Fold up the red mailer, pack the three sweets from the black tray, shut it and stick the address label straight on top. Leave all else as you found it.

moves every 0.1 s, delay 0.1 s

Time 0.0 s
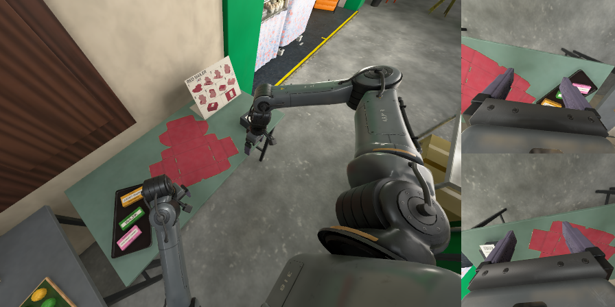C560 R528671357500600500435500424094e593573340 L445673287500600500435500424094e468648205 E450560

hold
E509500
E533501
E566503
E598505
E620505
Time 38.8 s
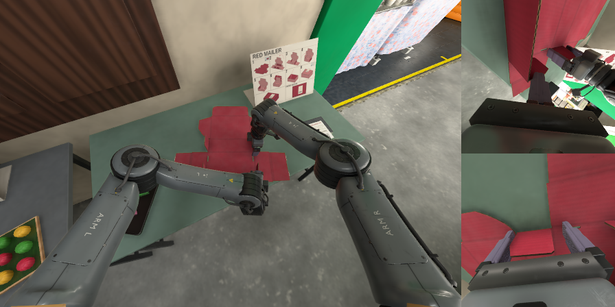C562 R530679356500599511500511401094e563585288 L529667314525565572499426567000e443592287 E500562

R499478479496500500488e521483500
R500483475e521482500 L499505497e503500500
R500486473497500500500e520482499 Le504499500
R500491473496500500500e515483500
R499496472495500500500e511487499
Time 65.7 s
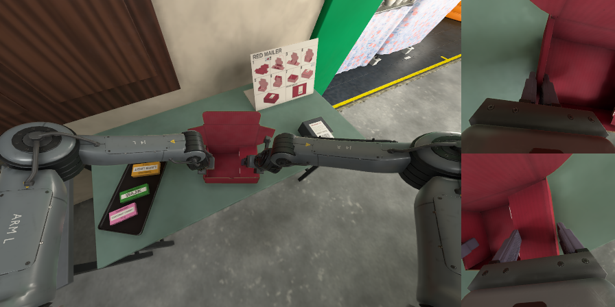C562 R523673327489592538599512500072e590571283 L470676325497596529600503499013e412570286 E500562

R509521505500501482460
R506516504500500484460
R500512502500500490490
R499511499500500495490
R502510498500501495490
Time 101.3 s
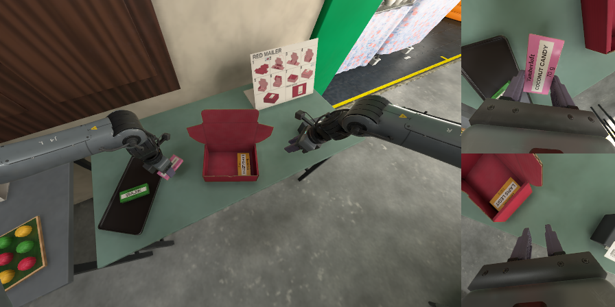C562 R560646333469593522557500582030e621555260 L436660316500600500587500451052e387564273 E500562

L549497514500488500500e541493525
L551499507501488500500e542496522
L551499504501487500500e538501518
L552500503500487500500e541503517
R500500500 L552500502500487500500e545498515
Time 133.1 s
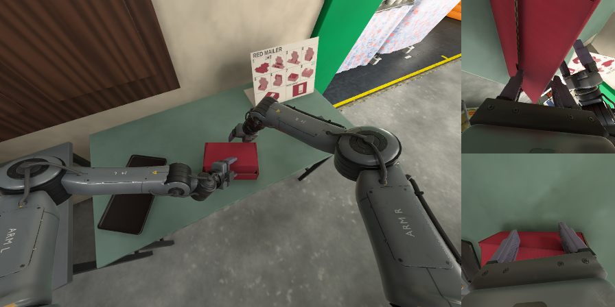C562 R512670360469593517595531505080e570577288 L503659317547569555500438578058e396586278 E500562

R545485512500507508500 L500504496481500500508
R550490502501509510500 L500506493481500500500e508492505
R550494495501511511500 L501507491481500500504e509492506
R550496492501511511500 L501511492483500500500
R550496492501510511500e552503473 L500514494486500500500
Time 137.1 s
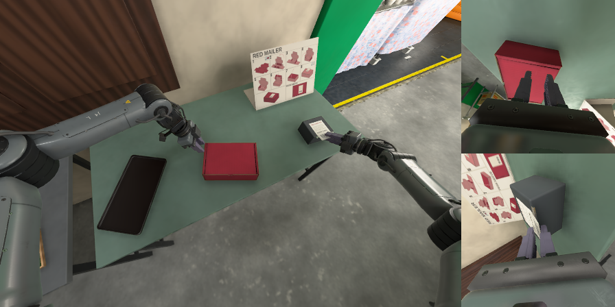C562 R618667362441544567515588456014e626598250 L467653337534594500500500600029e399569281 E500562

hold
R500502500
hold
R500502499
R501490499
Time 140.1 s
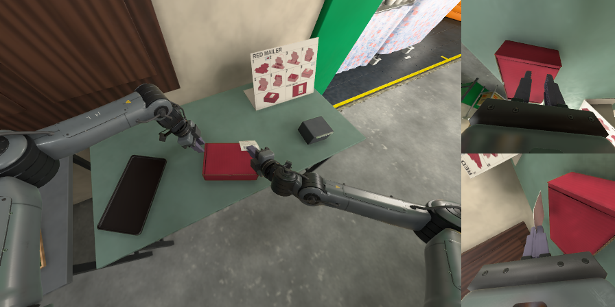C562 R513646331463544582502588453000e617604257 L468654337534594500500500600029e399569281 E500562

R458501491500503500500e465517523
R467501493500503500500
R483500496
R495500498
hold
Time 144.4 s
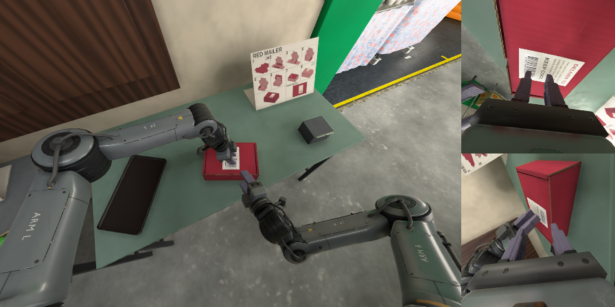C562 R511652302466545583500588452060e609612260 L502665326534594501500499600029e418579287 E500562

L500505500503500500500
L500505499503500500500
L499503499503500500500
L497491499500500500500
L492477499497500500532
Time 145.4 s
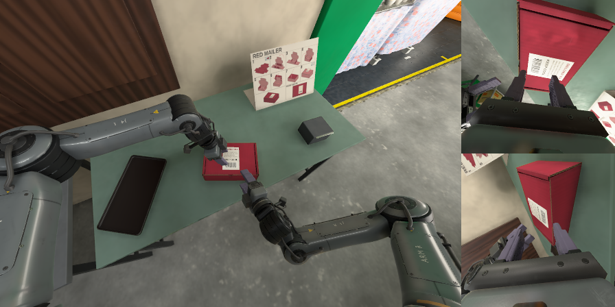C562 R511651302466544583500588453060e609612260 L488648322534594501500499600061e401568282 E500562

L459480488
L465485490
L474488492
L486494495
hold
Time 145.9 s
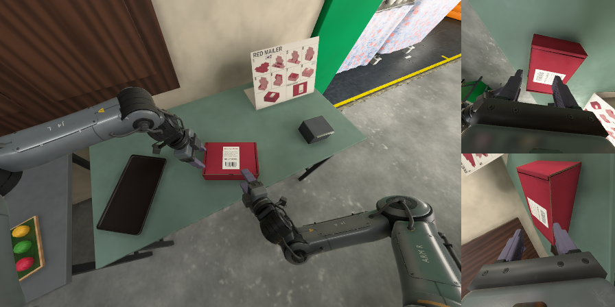C562 R511651302466544583500588453060e609612260 L470639317534594501500499600060e386565273 E500562

L500500500
hold
hold
hold
hold
R499500499
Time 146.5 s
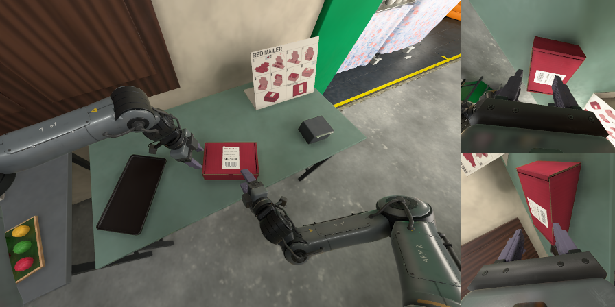C562 R511651302466544583500588453060e609612260 L469639316534594500500499600060e386565273 E500562

hold
hold
hold
hold
hold
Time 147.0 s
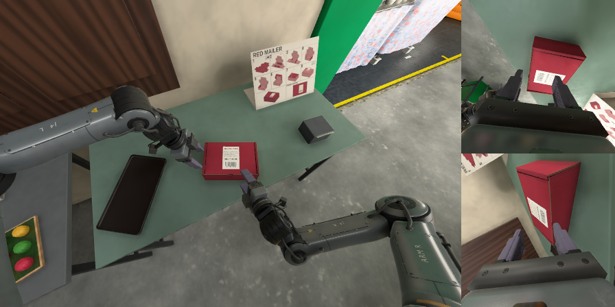C562 R511651302466544583500588453060e609613260 L469639317534594500500499600060e386565273 E500562

hold
hold
hold
hold
hold
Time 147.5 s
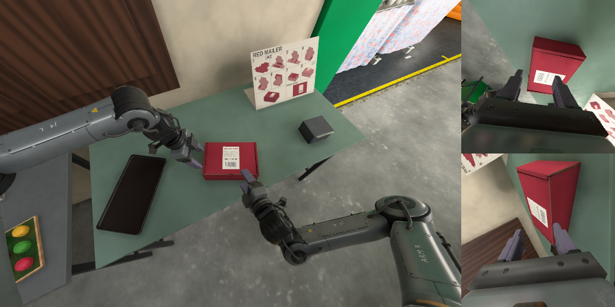C562 R511651302466544583500588453060e609612260 L469639317534594500500499600060e387565273 E500562

done
